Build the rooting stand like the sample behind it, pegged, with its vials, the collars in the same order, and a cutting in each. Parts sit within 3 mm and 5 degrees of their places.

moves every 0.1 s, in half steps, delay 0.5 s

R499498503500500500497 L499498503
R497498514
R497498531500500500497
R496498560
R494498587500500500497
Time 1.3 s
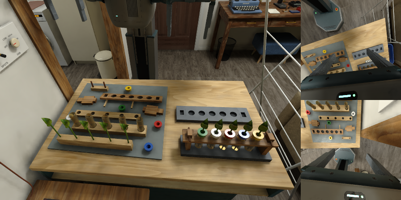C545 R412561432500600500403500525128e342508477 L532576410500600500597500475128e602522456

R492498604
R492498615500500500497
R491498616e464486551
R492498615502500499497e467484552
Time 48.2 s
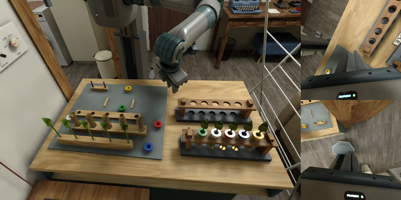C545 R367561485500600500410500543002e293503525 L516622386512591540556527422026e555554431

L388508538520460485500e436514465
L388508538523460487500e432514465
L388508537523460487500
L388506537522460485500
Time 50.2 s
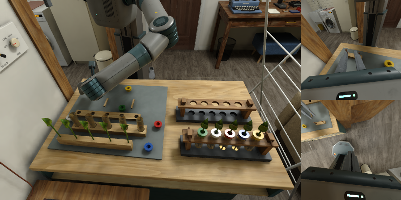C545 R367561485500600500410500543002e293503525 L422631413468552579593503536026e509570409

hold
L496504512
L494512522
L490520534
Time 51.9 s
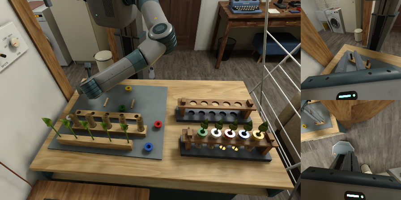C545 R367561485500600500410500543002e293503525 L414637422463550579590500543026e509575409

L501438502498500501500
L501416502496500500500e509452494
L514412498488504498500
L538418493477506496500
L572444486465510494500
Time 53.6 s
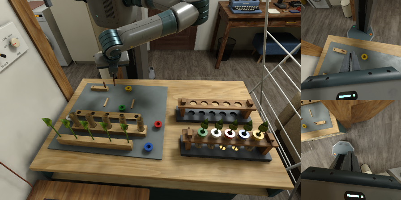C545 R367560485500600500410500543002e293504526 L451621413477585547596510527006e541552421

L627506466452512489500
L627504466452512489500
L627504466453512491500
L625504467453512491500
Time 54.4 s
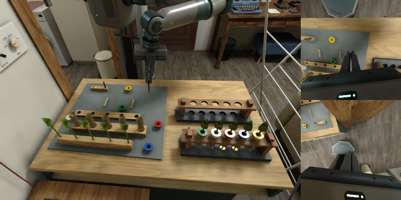C545 R367561485500600500410500543002e293503525 L494625401490599497599510507006e572555450

L569526483467508494500
L536530492479506496500
L514522497488504498500
hold
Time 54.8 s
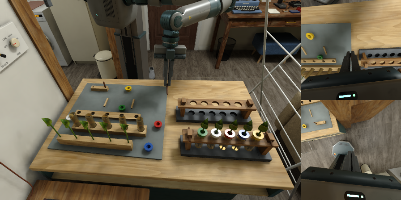C545 R367560485500600500410500543002e293503525 L516626395494595471600506498006e584559471

hold
hold
L500498500
L500500496
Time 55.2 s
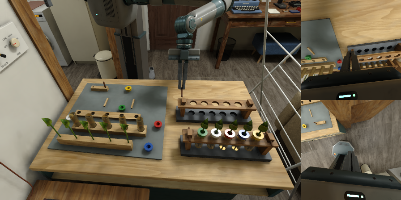C545 R367560485500600500410500543002e293503525 L530630392495588452600501491006e589564487

L501500491
L498500490
L498498490
L496496491
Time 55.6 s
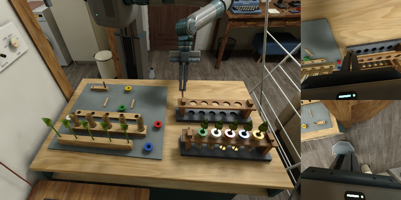C545 R367561485500600500410500543002e293503525 L531631391495587450600500491006e590564488

L498496494
hold
hold
hold
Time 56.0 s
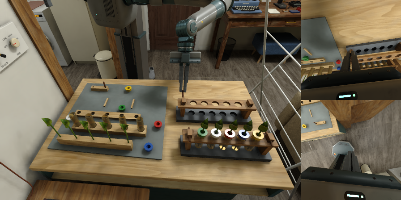C545 R367561485500600500410500543002e293503525 L531632390495587450600500491006e590564487

hold
L499498498
L500498494
L498498490
L497496488
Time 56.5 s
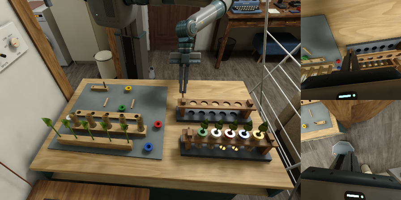C545 R367561485500600500410500543002e293503525 L530632388495587450600500491006e589563486

L497496486
L497496486
L497498488
L497498488
L497496488
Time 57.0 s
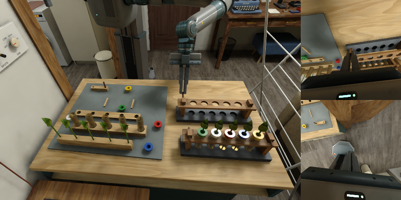C545 R367561485500600500410500543002e293503525 L530632387495587450600500491006e589563485

L497496488
L497496488
L497498488
L499498487
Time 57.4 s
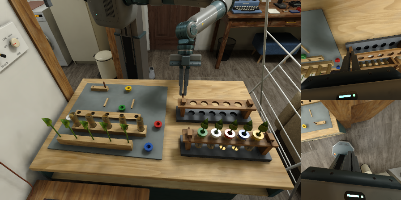C545 R367561485500600500410500543002e293503525 L530632384495587450600500491006e588563482

L499498487
L498496490
L498496494
hold
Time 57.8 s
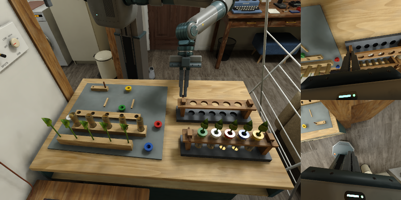C545 R367561485500600500410500543002e293503525 L530631382495587450600500491006e588562480

hold
hold
L499498503500500500511
hold
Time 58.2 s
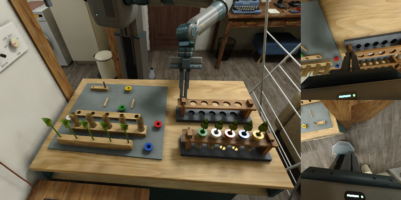C545 R367561485500600500410500543002e293503525 L530632379495587450600500491006e587562478

hold
hold
L500490506
L500472517
L500448528501498502500
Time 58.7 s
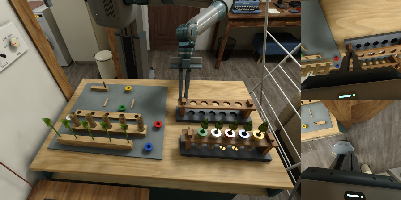C545 R367561485500600500410500543002e293503525 L530631379495587450600500491017e587562478

L497420531509494505500e505504513
L491412532517490510500e498502494
L469434530528484515500e487496462
L447470530535482518509
L430500530539480521500
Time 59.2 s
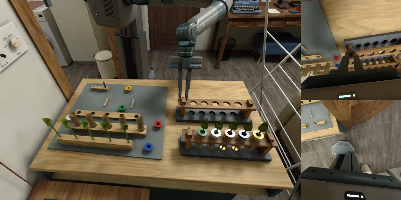C545 R367561485500600500410500543002e293503525 L530630380495587450600500491017e587562478

L423514533539480521500
L422518536539478521500
L420518537539478521500
L420518537539478523500
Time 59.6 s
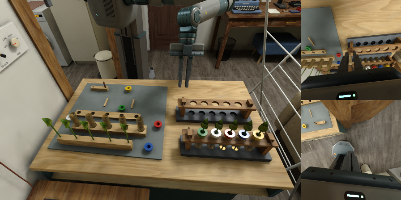C545 R367560485500600500410500543002e293503525 L528618385493590457600506496017e587562479

L419518535539480523500
L421516534539480523500
L419516535538478524500
L419514535538478524500
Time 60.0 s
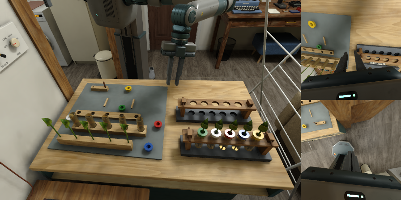C545 R367561485500600500410500543002e293503525 L516619389486596477598517511026e583559468

L419514535537478522500
L418512533539480521500
L418512531539480521500
L419512530539478523500
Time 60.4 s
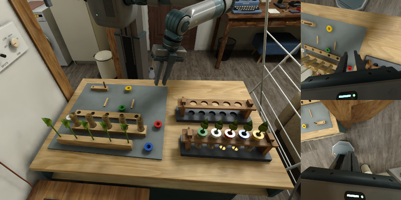C545 R367561485500600500410500543002e293503525 L503623395475597497593525528026e579557459

Re499502498 L419512530538478524500e472500464
L420512532538478524500
L419508530537478522500
L419510530537478522500
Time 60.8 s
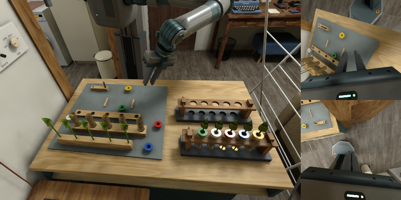C545 R367560485500600500410500543002e293503525 L489626400462591513584529545026e574556452

L419510528537478522500
L419510528538478524500
L419508528538478524500
L420508526539478523500
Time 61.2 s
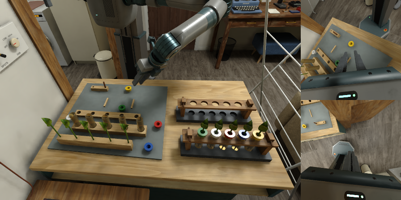C545 R367561485500600500410500543002e293503525 L476628405447581528574527562026e570557446

L420508526539478523500
L422508525537480522500
L425506524534480521500
L438504518528484517500
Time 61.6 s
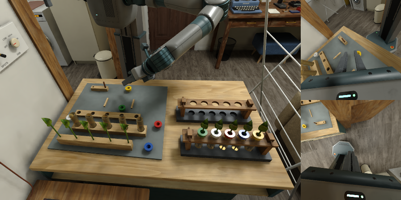C545 R367561485500600500410500543002e293503525 L462630409434566536562520576026e565559441

L456504513522486513500e486538493
L475500508
hold
hold
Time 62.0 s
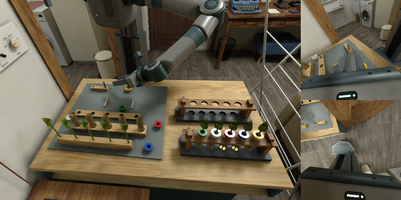C545 R367561485500600500410500543002e293503525 L448632413422547540550509586026e560565436

hold
hold
L489502509
L477508513e490522496
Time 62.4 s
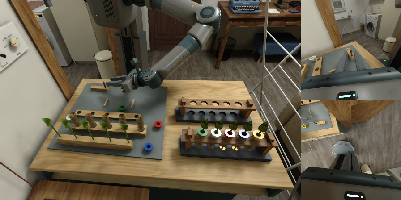C545 R367561485500600500410500543002e293503525 L440633415415535540542500591026e558571434

L464512519e484534493
L461514522e485538495
L463512519e484532493
L468510517
hold
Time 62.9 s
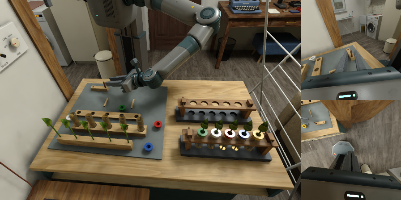C545 R367561485500600500410500543002e293503525 L439633416415534539542500591026e558571434

hold
L497498503
hold
L499498503500500500474
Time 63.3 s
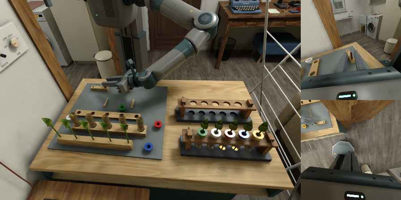C545 R367561485500600500410500543002e293503525 L433636418415534539542500591026e556576434

hold
hold
hold
L500486504
L500466504e507500506
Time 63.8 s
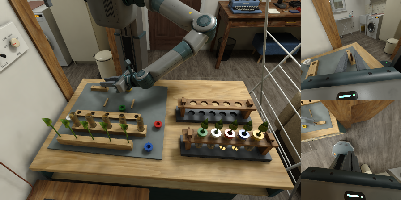C545 R367561485500600500410500543002e293503525 L431636419415534539542500591026e555578433

L499438503498502501500
L501414504495504498500
L525414498487508494500
L564434494478514489500
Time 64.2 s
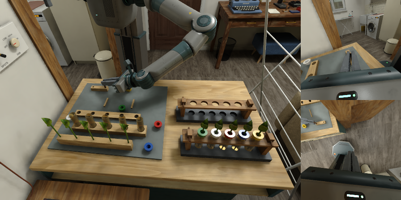C545 R367561485500600500410500543002e293503525 L431636419415534539542500591006e555578433

L602466487472520483500
L626488482469522482500
L636502478467522481500
L640508478467522481500
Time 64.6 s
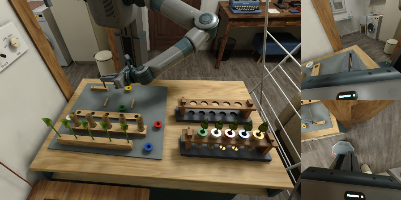C545 R367561485500600500410500543002e293503525 L431626419415535540543501590006e558574435

L639508476466522479500
L639508476466524479500
L639508476468524479500
L641508476468524479500
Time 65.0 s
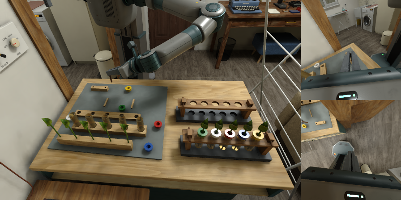C545 R367561485500600500410500543002e293503525 L445620417422547541551510585006e563568440

L641508476468522479500
L643508475466522479500
L640506474466522479500
L640506474466524479500
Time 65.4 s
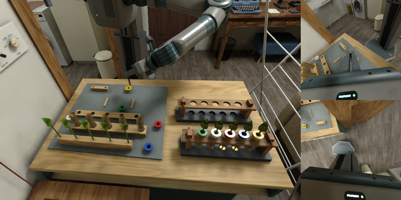C545 R367561485500600500410500543002e293503525 L468622413433563539563520575006e571563448

L640506474466524479500
L640504474466522479500
L640504472466522479500e525488546
L640502472466522479500e523492547
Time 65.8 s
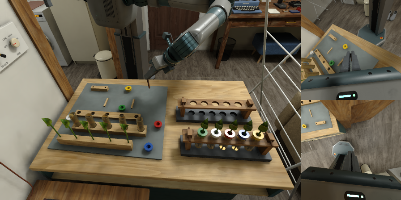C545 R367561485500600500410500543002e293503525 L492623409446577534574525562006e576559456

L640502472466522479500e523494547
L640502472466522479500e522496549
L640502472466522479500e519494546
L639502470466522479500
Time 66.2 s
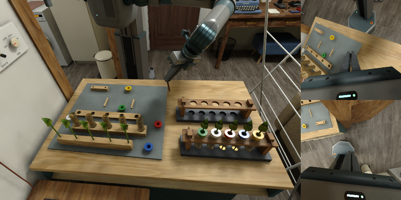C545 R367561485500600500410500543002e293503525 L516625404459588524584527546006e581556464

L639500470466520479500
L639500470466520479500
L639500470466522479500
L639498470466522479500
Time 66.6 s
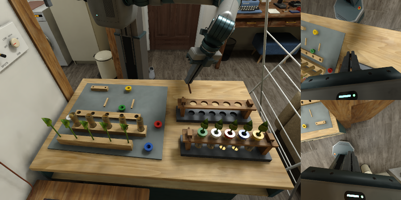C545 R367560485500600500410500543002e293503525 L540625399472595510592524530006e585555473

L637500471466522479500
L634500470466520479500e509504539
L612510474469518482500
L577524482477514486500
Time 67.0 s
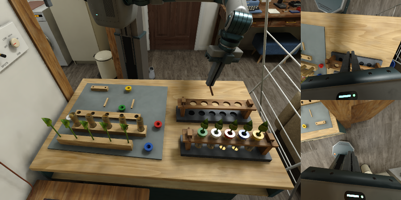C545 R367561485500600500410500543002e293503525 L564626393483598494597517514006e588553482

L542530492485510491500
hold
hold
hold
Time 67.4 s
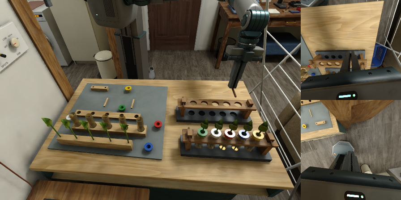C545 R367561485500600500410500543002e293503525 L587627388492597476600507498006e590552489

hold
L500500500
L500502496
L499502492
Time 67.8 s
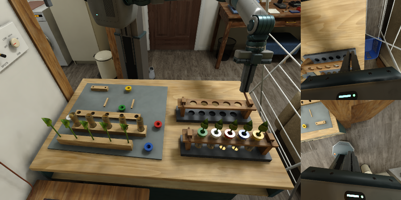C545 R367561485500600500410500543002e293503525 L598631386497594467600500491006e591553492

L498500490
L498498490
L498496490
L498496494
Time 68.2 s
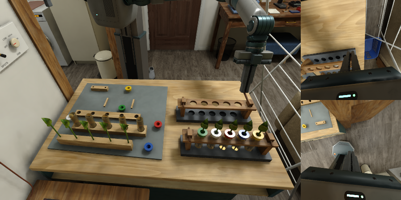C545 R367561485500600500410500543002e293503525 L598631385497594466600500491006e591553492

hold
hold
hold
L498498501
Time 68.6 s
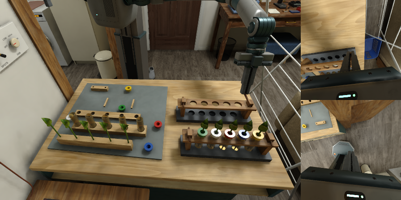C545 R367561485500600500410500543002e293503525 L598632383497594466600500491006e590554490

L499498496
L499498492
L497496488
L497496488
L497496486
L497496488
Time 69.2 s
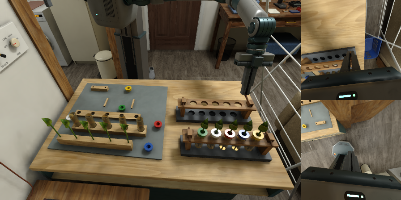C545 R367561485500600500410500543002e293503525 L598632383497594466600500491006e590554489

L497496488
L497498488
L497498488
L497498488
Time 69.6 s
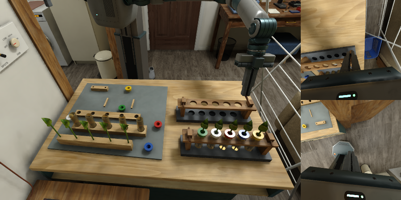C545 R367561485500600500410500543002e293503525 L598632380497594466600500491006e590554487

L497496488
L499498503
hold
hold
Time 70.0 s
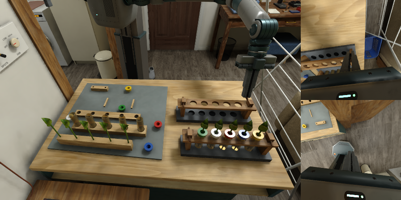C545 R367561485500600500410500543002e293503525 L597632378497594466600500491006e589554484

hold
hold
hold
hold
